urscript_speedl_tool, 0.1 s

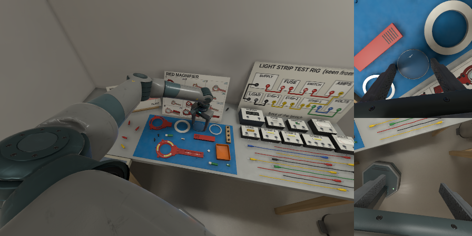R 572 325 19, 0 100 0, 84 0 -55, 128. L 145 736 549, 0 100 0, -77 0 64, 83. Base. Head 33 50. Camera 756, 0 77 64, 100 0 0

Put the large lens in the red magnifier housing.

speedl(in_tool([0.000, 0.000, 0.000, 0.00, 0.00, 0.00]), a=5) # right
rq_move(0) # right
speedl(in_tool([-0.001, 0.001, 0.004, 0.00, 0.00, 0.00]), a=5) # left
rq_move(90) # left
set_base([0.000, 0.000, 0.00])
set_head([0.00, 0.00])
